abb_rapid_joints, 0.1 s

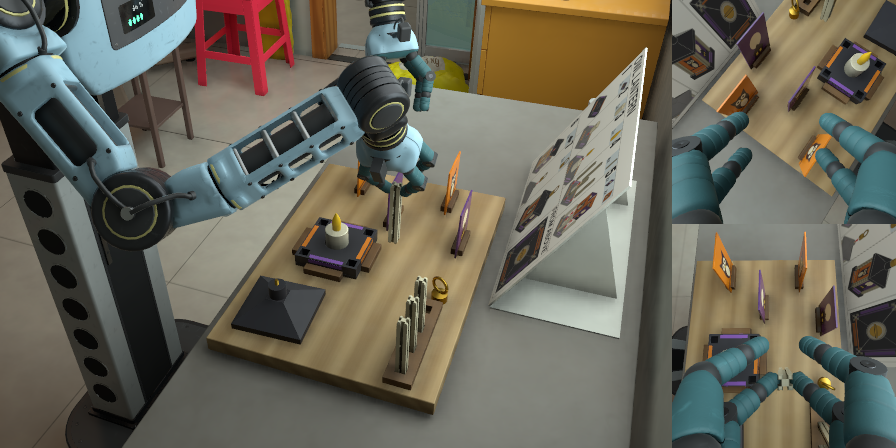R joints 39 13 -35 91 -123 94 -136, 495 -5 205, 0 51 -86, 100 0 0, 25, tips 19 -20 131, 19 21 131, -19 13 131, -19 -12 131. L joints 8 59 -18 126 -112 73 -105, 430 202 198, 28 -41 -87, -82 -57 0, 60, tips 19 38 131, 19 -38 131, -19 -38 131, -19 38 131. Torso joints 757. Base. Camera 736 -826 798, -30 72 -62, 93 36 -3
T_ROB_R: MoveAbsJ [38.6,13.2,-34.8,90.9,-122.6,94.0,-135.9], vmax, fine, tool0;
T_ROB_R: g_MoveTo 24.9;
T_ROB_R: Set_thumb [18.6,-20.3,131.1];
T_ROB_R: Set_index [18.6,20.8,131.2];
T_ROB_R: Set_middle [-18.6,13.0,131.0];
T_ROB_R: Set_ring [-18.6,-11.5,130.6];
T_ROB_L: MoveAbsJ [8.4,58.6,-17.7,125.9,-112.0,73.1,-105.4], vmax, fine, tool0;
T_ROB_L: g_MoveTo 59.9;
T_ROB_L: Set_thumb [18.6,38.0,131.0];
T_ROB_L: Set_index [18.6,-38.1,131.3];
T_ROB_L: Set_middle [-18.6,-38.1,131.3];
T_ROB_L: Set_ring [-18.6,38.1,131.3];
Set_torso [757.2];
Set_base [0.0,0.0,0.0];

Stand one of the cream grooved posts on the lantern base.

T_ROB_R: MoveAbsJ [33.0,10.9,-39.4,97.9,-127.3,92.0,-129.5], vmax, fine, tool0;
T_ROB_R: Set_thumb [18.6,-20.4,131.2];
T_ROB_R: Set_index [18.6,20.5,131.5];
T_ROB_R: Set_middle [-18.6,-1.8,124.6];
T_ROB_R: Set_ring [-18.6,3.5,123.5];
T_ROB_L: MoveAbsJ [8.4,58.6,-17.7,125.9,-112.1,73.1,-105.3], vmax, fine, tool0;
T_ROB_L: g_MoveTo 60.5;
T_ROB_L: Set_thumb [18.6,38.3,131.4];
T_ROB_L: Set_index [18.6,-38.9,131.4];
T_ROB_L: Set_middle [-18.6,-38.9,131.4];
T_ROB_L: Set_ring [-18.6,38.8,131.4];
Set_base [0.1,-0.1,0.0];
